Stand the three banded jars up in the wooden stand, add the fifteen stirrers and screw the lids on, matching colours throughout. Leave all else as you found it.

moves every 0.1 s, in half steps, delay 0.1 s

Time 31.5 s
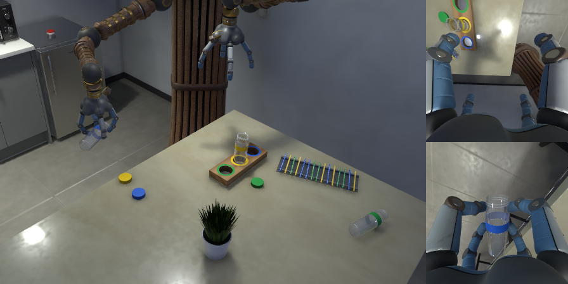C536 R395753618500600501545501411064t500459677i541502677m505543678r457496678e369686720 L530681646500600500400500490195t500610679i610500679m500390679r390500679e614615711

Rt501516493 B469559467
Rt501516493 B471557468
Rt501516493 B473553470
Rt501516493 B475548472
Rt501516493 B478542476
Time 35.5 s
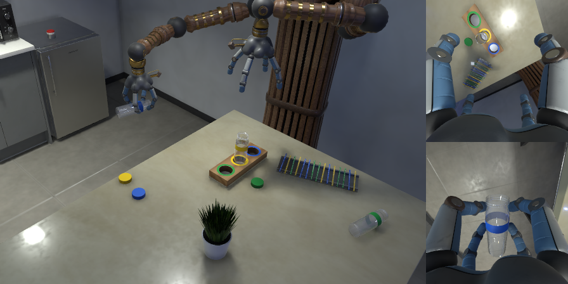C536 R432754671501600500483500402064t500459677i541502677m505543678r457496677e471686766 L557680613501600499414501552195t500610679i610500679m500390679r390500679e664614615

Rt502516493 B508554472
Rt502516493 B509560469
Rt502516493 B509562467
Rt502516493 B509559467
Rt502516493 B508553469
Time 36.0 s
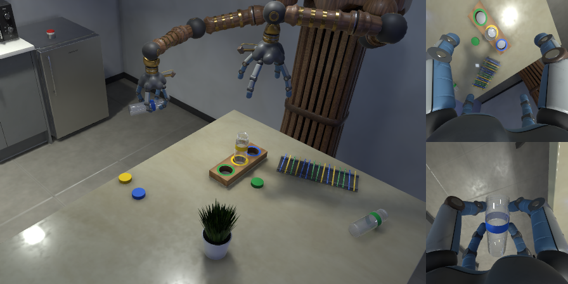C536 R449753673500600501471501404064t500459677i541502677m505543678r457496677e497686765 L567681600500600500421500561195t500610679i610500679m500390679r390500679e670615592

Rt502516493 B507544474
Rt502516493 B505533481
Rt502516493 B503520489
Rt502516493 B501508496
Rt502516493
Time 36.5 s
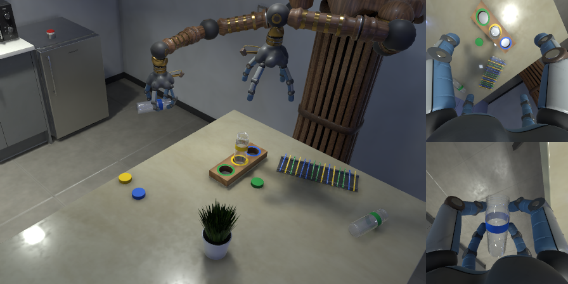C536 R454753675500600501466501406064t500459677i541502677m505543678r457496677e510687764 L568681596500600500424500565195t500610679i610500679m500390679r390500679e671615581

Rt502516493
Rt502516493
Rt502516493
Rt502516493
Rt502516493
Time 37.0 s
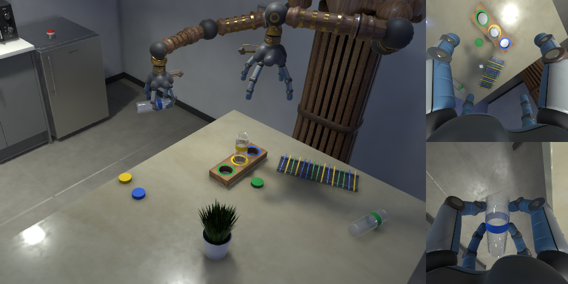C536 R453753675500600501466501406064t500459677i541502677m505543678r457496677e509686764 L568681597500600500424500565195t500610679i610500679m500390679r390500679e672615581

Rt502516493
Rt502516493
Rt502516493
R504494501t502516493
R506482500499504496500t502516493
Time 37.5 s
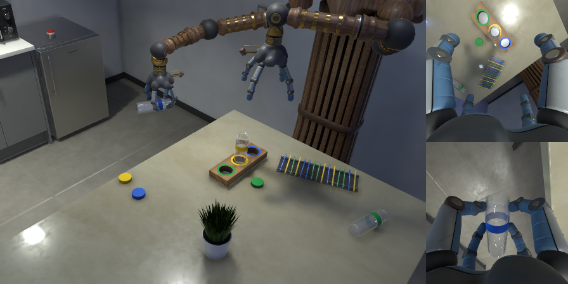C536 R454752676501600501466501406064t500459677i541502677m505543678r457496677e509686764 L567680597500600500424500565195t500610679i610500679m500390679r390500679e671615581

R507464498499508489500t502516493
R510440494497512481500t502516493
R517416492495516472500t502516493
R523396492495520465500t502516493e487448455
R530388487494524461500t502516493e485424461
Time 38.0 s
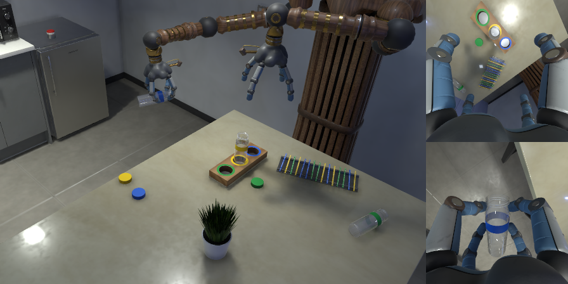C536 R457735674521598496455506411064t500459677i541502677m505543678r457496677e507679759 L568681596500600500424500565195t500610679i610500679m500390679r390500679e672615581

R544384481494524459500t502516493e486404467
R556388476495522457500t502516493e492412469
R568396468494520459500t502516493e495436472 L506498500
R580406463496520460500t502516493e500472477
R591418460496520462500t502516493e499502487
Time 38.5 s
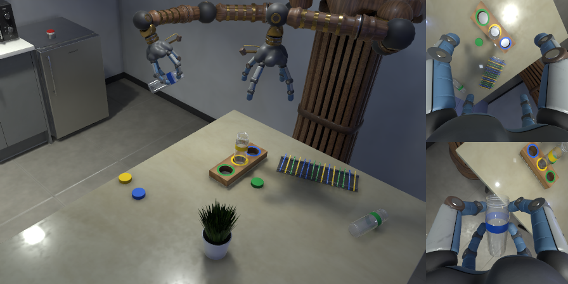C536 R474706666553583484442522421064t500459677i541502677m505543678r457496677e505661756 L568680596500600500424500565195t500610679i610500679m500390679r390500679e672614581

R599434456495518464500t502516493e501516498
R605448453493518465500t502516493e500534506
R612458451492518467500t502516493e504558509
R617474450492520467500t502516493e508572517
R620488447492522469500t502516493e511578520
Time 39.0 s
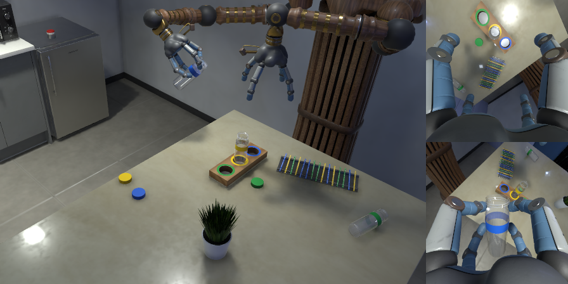C536 R502693652571563469438536430064t500459677i541502677m505543678r457496677e506671762 L568680596500600500424500565195t500610679i610500679m500390679r390500679e672615581

R620504447490524468500t502516493e518588527
R619518449490526468500t502516493e525598531
R616536452489528470500t502516493e533608533
R612552453487530470500t502516493e543620532
R602570457488532468500t502516493e559634534
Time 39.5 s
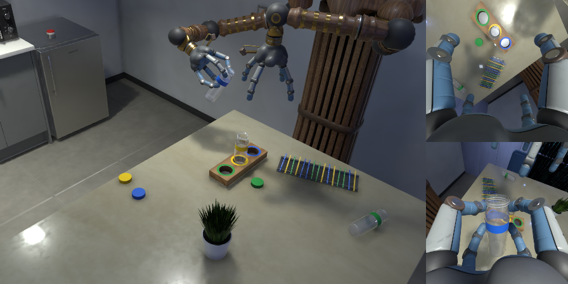C536 R533699638575539446434548443064t500459677i541502677m505543678r457496677e513697772 L568681596500600500424500565195t500610679i610500679m500390679r390500679e672615581

R590584464488532466500t502516493e574640534
R574596472488532466500t502516493e589640532
R562600477490530466500t502516493e601636527
R554598475490528468500t502516493e606626515
R549592470491526471500t502516493e603610500
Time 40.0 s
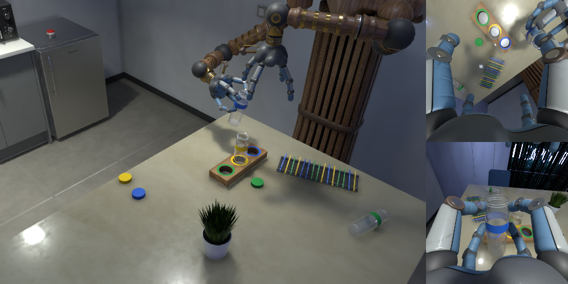C536 R550723629564510424437564456064t500459677i541502677m505543678r457496677e538733780 L568681597500600500424500565195t500610679i610500679m500390679r390500679e671615581

R545572462494520476500t502516493e582578487
R542548457498512485500t502516493e552548474
R533524461500506494500t502516493e522524471
R525508469t502516493e500508475
R514500485t502516493
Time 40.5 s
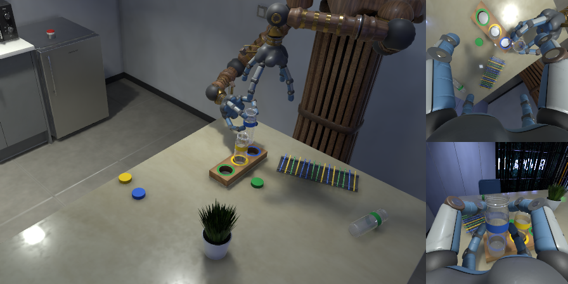C536 R559734618556500417442571460064t500459677i541502677m505543678r457496677e551746776 L568681596500600500424500565195t500610679i610500679m500390679r390500679e671615581

Rt502516493
Rt502516493
Rt502516493
R504498499t502516493
R509500490500502500500t502516493
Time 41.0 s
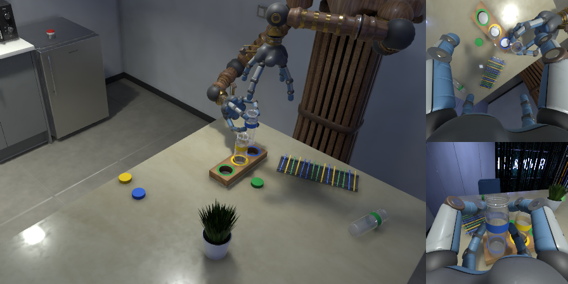C536 R560734618556500417441571460064t500459677i541502677m505543678r457496677e551745775 L568680597500600500424500565195t500610679i610500679m500390679r390500679e671615581

R515504483t502516493
R523510475500502500500t502516493
R526514472498504499500t502516493
R523522477t502516493
R513530489499502502500t502516493e512510487
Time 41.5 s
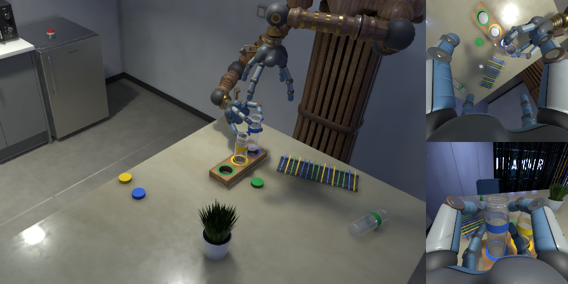C536 R564738611555499416441571461064t500459677i541502677m505543678r457496677e554748771 L568681596500600500424500565195t500610679i610500679m500390679r390500679e671615581

R507538498t502516494e510508492
R502540501t502516494
R501532502t502516493
R501520502t502516493
R504508501t502516493
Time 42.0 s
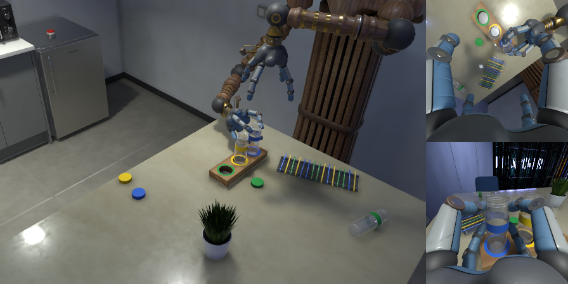C536 R564747611554499416440570461064t500459677i541502677m505543678r457496677e558751770 L568681596500600500424500565195t500610679i610500679m500390679r390500679e671615581

Rt502516493
Rt502516493
Rt502516493
Rt502513495i480488492m485478491r522514491
Rt501505499i493496498m496492498r508504498
Rt500499500i501500500m500501500r499500500
Rt500499500
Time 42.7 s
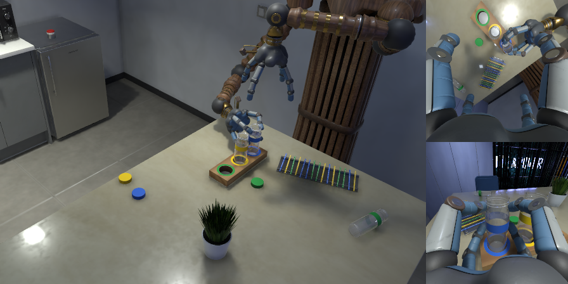C536 R565748611554500416440570461066t500458678i542503677m506544678r456495678e558751770 L568681596500600500424500565195t500610679i610500679m500390679r390500679e671615581

Rt500498500i501499500m499502500r498501500
Rt500498500i502498500m499502500r498502500
Rt500495500i505498500m498505500r495502500
R502500501t500486500i514497500m496512500r487504500
Rt500485501i514498501m495512501r486504501
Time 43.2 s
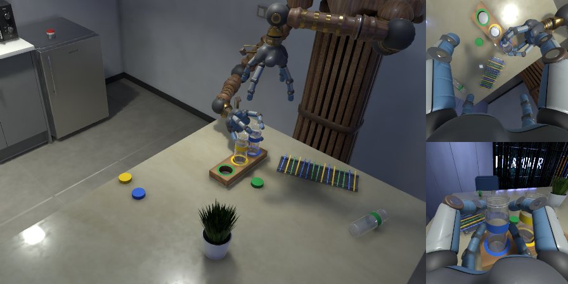C536 R565748611554500416440570461076t500453678i547502677m505549678r452496678e558751770 L568681596500600500424500565195t500610679i610500679m500390679r390500679e671615581

Rt500491501i510498501m496508501r492503501
Ri504499501
hold
hold
hold
R497498512 L512504495500506500500t500495500i495500500m500505500r505500500
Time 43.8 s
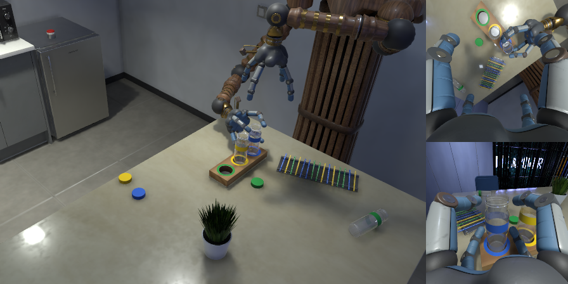C536 R565748611554500416440570461097t500442679i559500679m500558679r441499679e558751770 L568681596500600500425500566195t500610679i610500679m500390679r390500679e671615581

R490498522 L522510487500512500500t500489500i489500500m500511500r511500500
R477498539 L537520477500522500500t500489500i488500500m500512500r512500500
R463498554e498492532 L550530468500532500500t500491500i489500500m500511500r511500500
R444498570e494488540 L563540457500542500500t500494500i489500500m500511500r511500500
R430498579e492486539 L571546450500546500500t500495500i489500500m500511500r511500500
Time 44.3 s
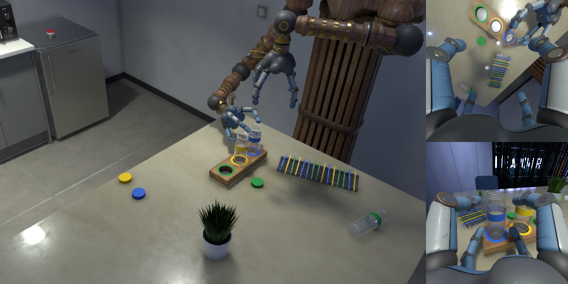C536 R553748625554500416440570462097t500442679i559500679m500558679r441499679e559750779 L580689587500600500447500585166t500594679i591500679m500409679r409500679e682620575

R424498577e489484534 L573548449500548500500t500494500i489500500m500511500r511500500e569540473
R428498568e485482525 L573546449502548501500t500493500i489500500m500511500r511500500e568538477
R446498550e484484514 L574546447500548500500t500492500i489500500m500511500r511500500e568540479
R467498531 L574548447500550500500t500492500i489500500m500511500r511500500e567542482
R486498515 L573548449501550498500t500491500i488500500m500512500r512500500
